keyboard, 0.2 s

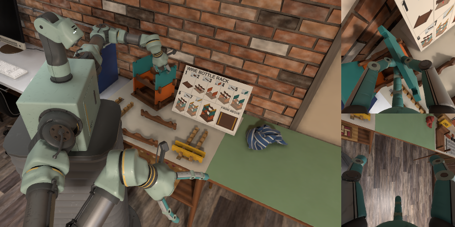R 69 623 407, 60 75 29, 60 -18 -78, 142, tips 0 -82 147, 71 41 147, -71 41 147. L 19 773 1311, 32 89 32, 72 -1 -69, 6, tips 0 16 148, 6 -6 144, -6 -6 144. Base. Camera 1020, 4 64 76, 100 -6 0

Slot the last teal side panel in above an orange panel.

L> x6 thumb 0 27 18 index 5 -17 8 middle -6 -17 9
